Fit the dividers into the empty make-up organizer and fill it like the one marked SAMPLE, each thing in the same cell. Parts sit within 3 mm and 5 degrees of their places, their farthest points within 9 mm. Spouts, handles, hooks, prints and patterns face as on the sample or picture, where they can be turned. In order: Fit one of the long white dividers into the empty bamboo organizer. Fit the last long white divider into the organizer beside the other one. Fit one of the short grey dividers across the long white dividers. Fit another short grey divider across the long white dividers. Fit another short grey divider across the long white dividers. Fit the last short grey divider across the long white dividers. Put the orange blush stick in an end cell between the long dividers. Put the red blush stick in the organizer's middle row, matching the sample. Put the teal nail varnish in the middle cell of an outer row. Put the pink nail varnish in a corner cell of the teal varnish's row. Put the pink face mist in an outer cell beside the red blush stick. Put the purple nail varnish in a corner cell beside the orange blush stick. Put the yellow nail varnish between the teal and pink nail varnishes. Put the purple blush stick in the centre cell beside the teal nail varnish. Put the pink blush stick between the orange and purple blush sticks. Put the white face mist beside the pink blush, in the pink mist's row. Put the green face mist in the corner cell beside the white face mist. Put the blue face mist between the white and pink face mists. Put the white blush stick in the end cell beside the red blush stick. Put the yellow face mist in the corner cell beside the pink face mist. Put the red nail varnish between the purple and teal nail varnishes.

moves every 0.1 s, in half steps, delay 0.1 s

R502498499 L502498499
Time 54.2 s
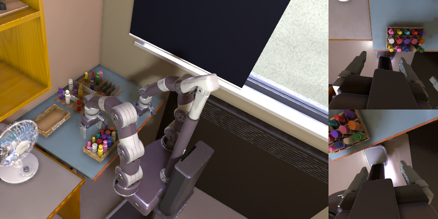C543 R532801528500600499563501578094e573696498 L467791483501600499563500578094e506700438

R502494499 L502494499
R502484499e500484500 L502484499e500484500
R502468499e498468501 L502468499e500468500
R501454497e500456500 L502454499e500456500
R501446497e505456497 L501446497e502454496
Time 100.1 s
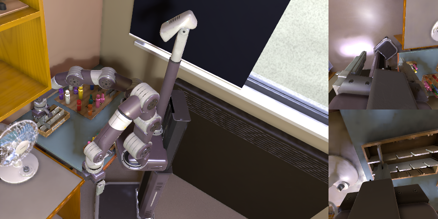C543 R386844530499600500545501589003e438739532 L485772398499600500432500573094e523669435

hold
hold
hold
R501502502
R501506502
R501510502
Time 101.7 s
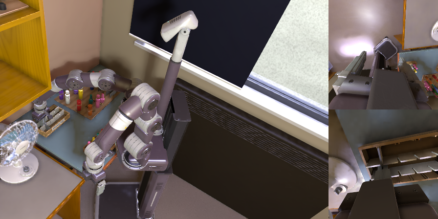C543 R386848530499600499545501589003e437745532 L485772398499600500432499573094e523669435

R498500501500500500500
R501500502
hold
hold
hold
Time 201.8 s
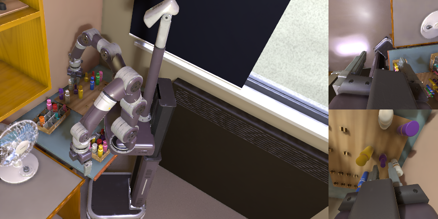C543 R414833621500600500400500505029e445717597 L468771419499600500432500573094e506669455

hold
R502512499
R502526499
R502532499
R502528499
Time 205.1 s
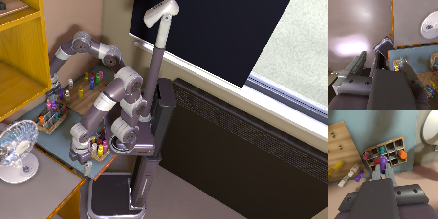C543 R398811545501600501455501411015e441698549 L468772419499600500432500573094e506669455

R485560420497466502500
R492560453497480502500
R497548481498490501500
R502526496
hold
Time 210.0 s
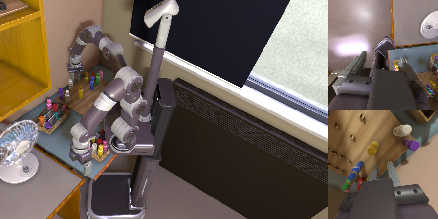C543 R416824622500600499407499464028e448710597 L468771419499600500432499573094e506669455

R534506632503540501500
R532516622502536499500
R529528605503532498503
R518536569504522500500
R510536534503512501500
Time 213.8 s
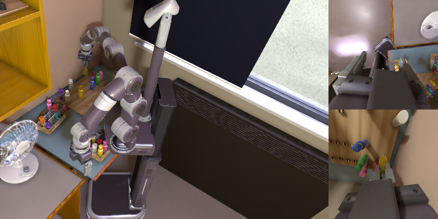C543 R424818654499600501401499512015e457718612 L468771419499600500432500573094e506669455

R478456379497554499500
R475476371497560499500
R474482370498560501500
R475486367498560501500
R477486366497562499500
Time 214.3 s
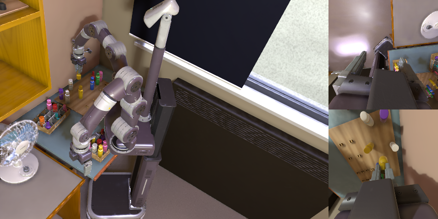C543 R418809623500600501419499558015e454700594 L468771419499600500432500573094e506669455

R477486366496562500500
R476486368497560502500
R475486367498560501500
R475486367498562501500
R478490367496562500500
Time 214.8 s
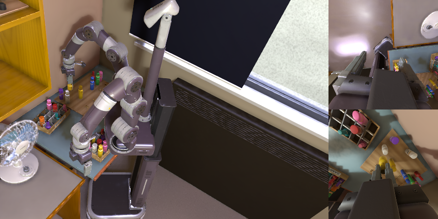C543 R411805589500600502461499592015e451693575 L468771419499600500432500573094e506669455

R477498370496560500500
R478520384498554501500
R481546403498546501500
R489572434497530502500
R494584464497516502500
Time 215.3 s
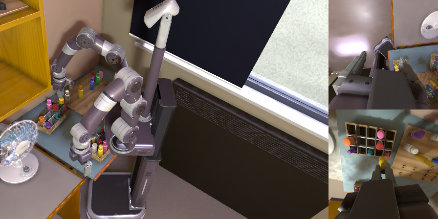C543 R406811559500600501508499600015e446694558 L468772419499600500432500573094e506669455

R499574484498508501500
R501550494
R502526499
hold
hold
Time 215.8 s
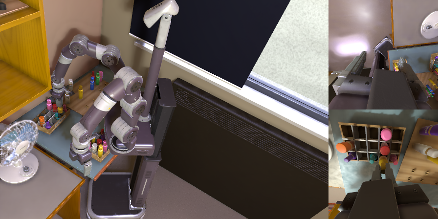C543 R406825556500600500513500599015e438705556 L468772419499600500432500573094e506669455

hold
hold
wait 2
R502498503
hold
hold
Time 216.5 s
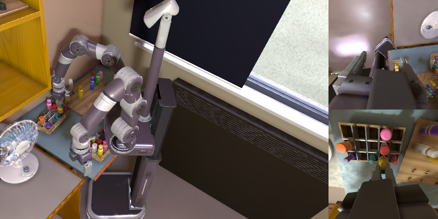C543 R406825557500600500513500599015e438706556 L468772419499600500432500573094e506669455

hold
R504512500
R506528501500502500500
R506542501
R503548501
R502542499
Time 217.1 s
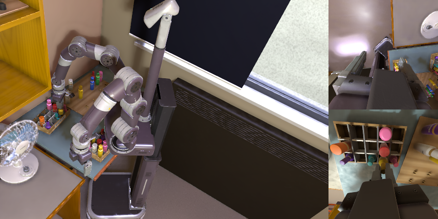C543 R406831557501600500513500599015e435710556 L468772419499600500432499573094e506669455

R503532501
R501518502
R503508501498500501513
hold
hold
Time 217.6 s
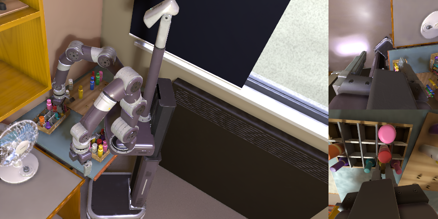C543 R406839557500600500514500599020e433716556 L468772419499600500432500573094e506669455

hold
hold
hold
R503480501
R500458504500504500500
R497434521500518500500
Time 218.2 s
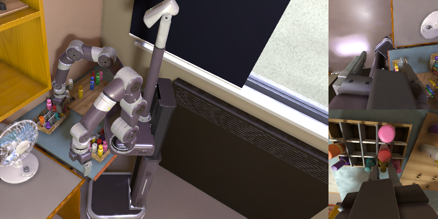C543 R406836557500600500514500599028e433715556 L468772419499600500432500573094e506669455

R492422540500536500505
R483430567500560500500
R478448589499580498505
R473468603500592500500
R472484605502594499503
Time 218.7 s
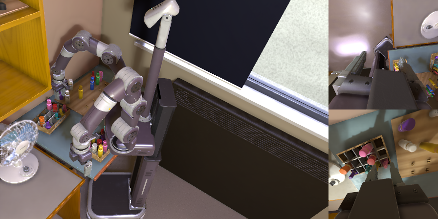C543 R402820572500600499559501581037e439704564 L468772419499600500432499573094e506669455

R474498604502594499500
R475508599500592500500
R479528587501580502500
R483546567503560501500
R490550540503536501500
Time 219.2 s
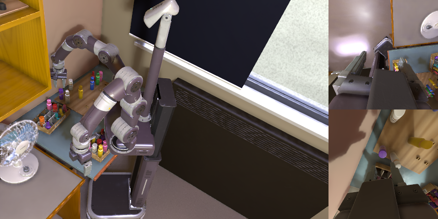C543 R395823597500600499599500515040e437711579 L468771419499600500432499573094e506669455

R496542517501516502503
R500524504
R502508499
hold
hold
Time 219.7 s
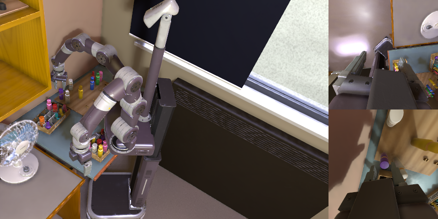C543 R393831600500600500600500504043e434719583 L468772419499600500432500573094e506669455

hold
hold
R506506501
R508514502
R508520502
R506524501
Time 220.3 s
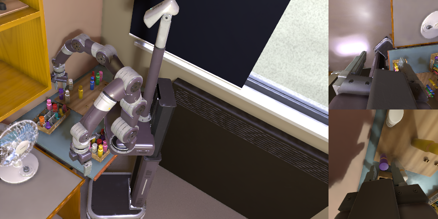C543 R394833601500600500600500504043e434721583 L468772419499600500432500573094e506669455

R503524501
R502518499
hold
R503500498
R503498498500500500477
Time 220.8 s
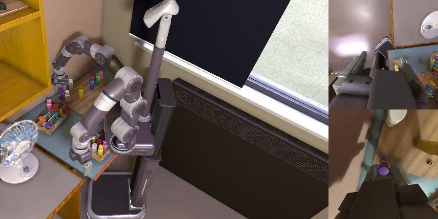C543 R394838601500600500600500504043e433725584 L468772419499600500432500573094e506669455

hold
hold
hold
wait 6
R502478499
R502454496500498500500
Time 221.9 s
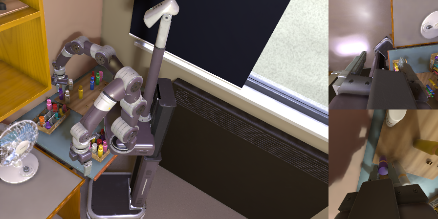C543 R394838601500600500600500504027e433725584 L468772419499600500432500573094e506669455

R502424489500488500500
R502402477500472500500
R502398454502446499500
R500408433501424497500
R500428425501410497500
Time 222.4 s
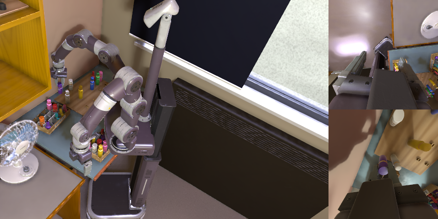C543 R394819596499600500597501525027e438709579 L468771419499600500432500573094e506669455

R499446423499404498500
R497460421499402498500
R497466421499402498500
R499468423499404498500
R497470421499404498500
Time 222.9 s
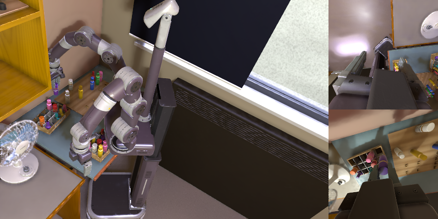C543 R394805576500600501545499589027e442698566 L468772419499600500432500573094e506669455

R499480420499404498500
R499494423500406500500
R498522430500414500500
R499552439499426498500
R499578461497452499500
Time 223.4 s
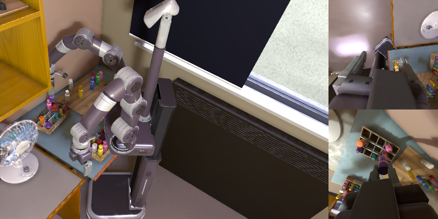C543 R393803556500600501463499593027e442696555 L468772419499600500432500573094e506669455

R499590484498480501500
R501576497499494503500
R503552501
R503524501
hold
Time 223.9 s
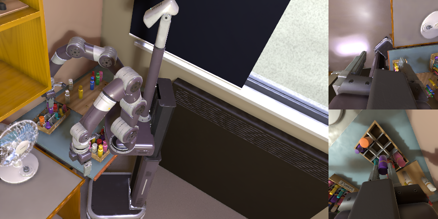C543 R393822550500600500443500582027e434708552 L468772419499600500432500573094e506669455

hold
hold
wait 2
R501498502
R502498503
hold
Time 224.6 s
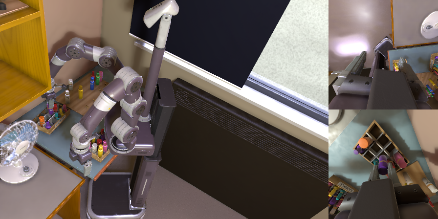C543 R393823551500600500443500582027e434709552 L468772419499600500432500573094e506669455

hold
hold
R500512500
R500528500
R502542499
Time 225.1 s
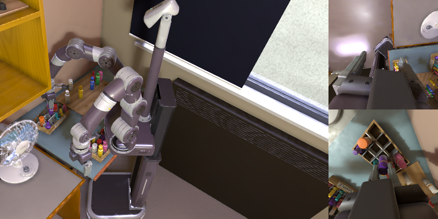C543 R393825551500600500443500582027e434710552 L468772419499600500432500573094e506669455

R500548500
R502542499
R503532501
R503518501
R501508502500502500510
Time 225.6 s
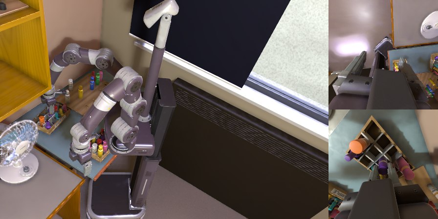C543 R393836551500600500443500582027e430718552 L468772419499600500432500573094e506669455

R500502500500502500508
hold
hold
R503498501
hold
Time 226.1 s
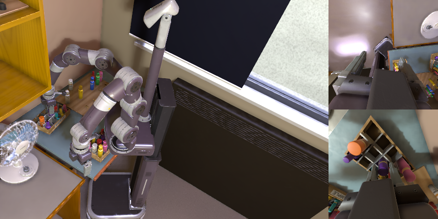C543 R392837551500600500444500583035e429720552 L468772419499600500432500573094e506669455

hold
hold
hold
R503478501
R504456502
R507428512500502500500
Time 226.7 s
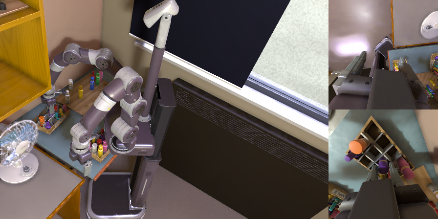C543 R393834551500600500444500583035e430718552 L468772419499600500432500573094e506669455

R514410526500504500500
R531414556500512500500
R546434584499518498500
R555464605499522498500
R557488613501524497500
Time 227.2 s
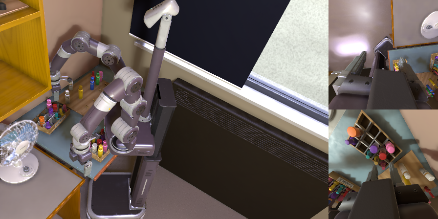C543 R399815564499600499452500588035e439702559 L468772419499600500432499573094e506669455

R561500615502526499500
R562504617502526499500
R562504617502526499500
R562504617502524499500
R562504617502524499500
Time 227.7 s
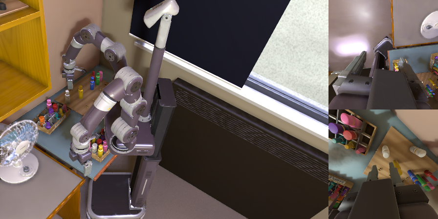C543 R414815594500600499473501596035e448699577 L468772419499600500432499573094e506669455

R562504617502526499500
R562502617502526499500
R562502617502526499500
R562504617503524498500
R562504617503524498500
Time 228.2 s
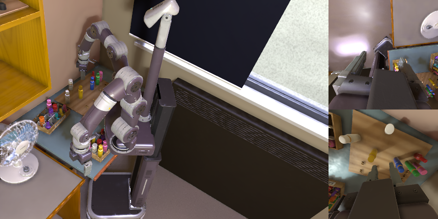C543 R429816625499600499496501600035e457701595 L468771419499600500432499573094e506669455

R562502617502526499500
R561504615502526499500
R560510614502524499500
R557518608502524499500
R548538590502520499500
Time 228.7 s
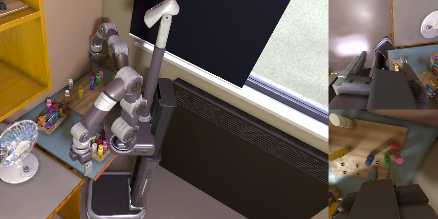C543 R444818655500600499517501598035e467709612 L468771419499600500432499573094e506669455

R536554567504516500500
R521556537
R509544514503504501500
R503524501
R502508499
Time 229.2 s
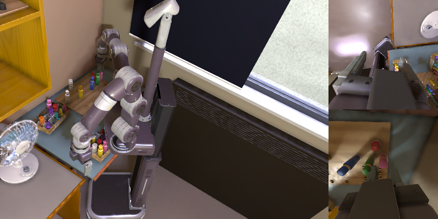C543 R450830668500600499527501596035e471724621 L468771419499600500432500573094e506669455

hold
hold
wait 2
R501498497
R500498496
hold
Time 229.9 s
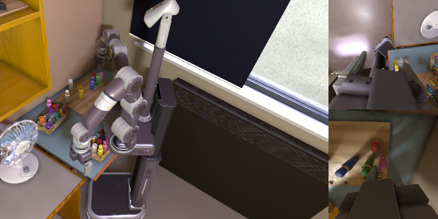C543 R450831668500600500527500596035e471725622 L468771419499600500432500573094e506669455

hold
hold
R503512498
R503526498
R503532498
R500528500
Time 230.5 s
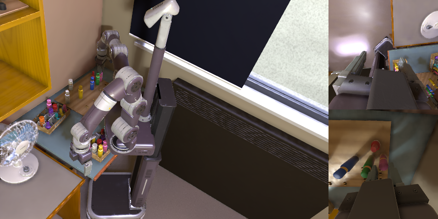C543 R450834667500600500527500596035e470727622 L468771419499600500432500573094e506669455

R501516497
hold
hold
R501498497500500500486
hold
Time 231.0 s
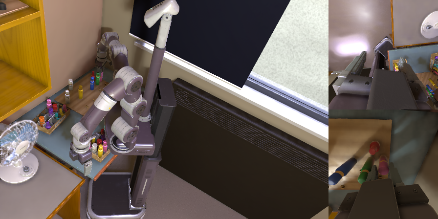C543 R450838667500600500527500596035e470730623 L468771419499600500432500573094e506669455

R500498500
hold
hold
hold
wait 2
R501478497
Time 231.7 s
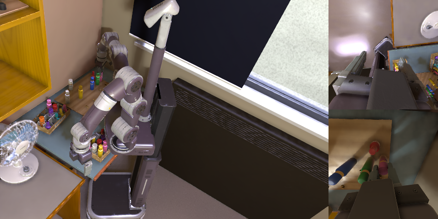C543 R450838667500600500527500596027e470730623 L468771419499600500432500573094e506669455

R501452497
R502418499
R501392497
R500374493499502498500
R495374482499506498500
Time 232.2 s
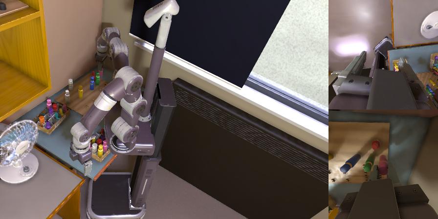C543 R450826668500600500527500596027e471718619 L468771419499600500432500573094e506669455

R476398447499516498500
R456430412498528501500
R443466387498536501500
R440488379498538501500
R440502375498538501500
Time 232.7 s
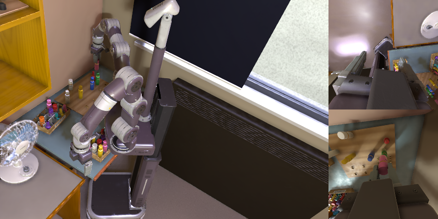C543 R443801652500600501544499590027e470698605 L468771419499600500432500573094e506669455

R441504377498538501500
R441504377498540501500
R439504378497540502500
R441504377497540502500
R441504377498540501500
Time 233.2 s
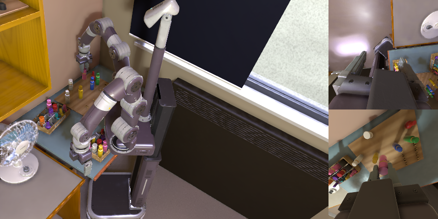C543 R427802620500600501573499569027e461692588 L468771419499600500432500573094e506669455

R441504377498538501500
R439504378497538502500
R441504377497540502500
R441504377497540502500
R439504378499540503500
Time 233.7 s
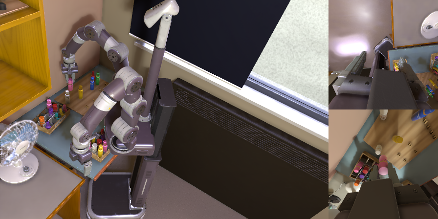C543 R412803588501600501592499539027e452691572 L468772419499600500432500573094e506669455

R439504378499540503500
R440504375497540502500
R442506378497538502500
R444514386497536502500
R450528399498534501500
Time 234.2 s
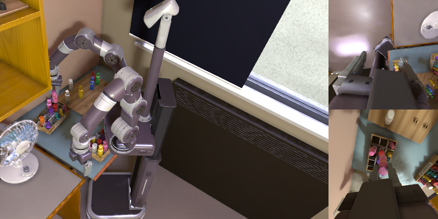C543 R396805556501600501600499504027e443696555 L468772419499600500432500573094e506669455

R468556430498522501500
R484578467499510503500
R496574490
R500552500
R503528501498500501500
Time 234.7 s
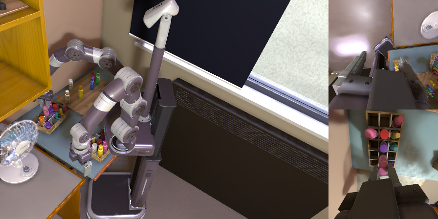C543 R389820541501600501599499487027e434709546 L468772419499600500432500573094e506669455

hold
hold
hold
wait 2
R502498503
hold
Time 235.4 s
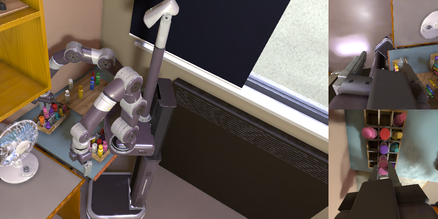C543 R389823541500600500599500487027e433711546 L468772419499600500432500573094e506669455

hold
hold
R502512499
R502528499
R502542499
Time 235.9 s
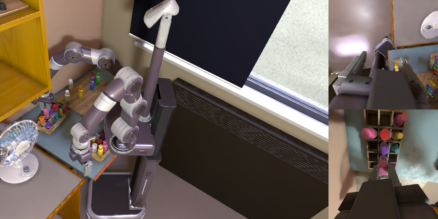C543 R389825541500600500599500487027e432712546 L468772419499600500432499573094e506669455

R503548501
R502542499
R503532501
R501518502
R503510501500500500514
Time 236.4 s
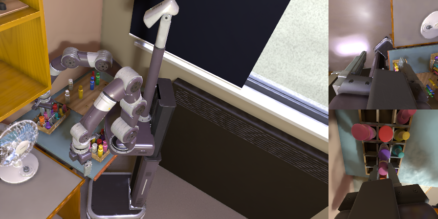C543 R389836541501600500599499487027e429721546 L468772419499600500432500573094e506669455

hold
hold
hold
hold
hold
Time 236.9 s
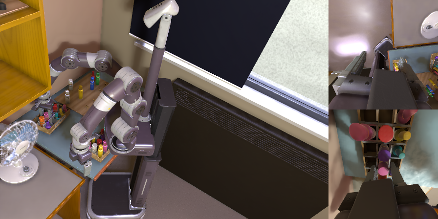C543 R389837541501600500599499487041e428722546 L468772419499600500432500573094e506669455

hold
R501482502
R503462505
R510438520
R516424540
R527432568
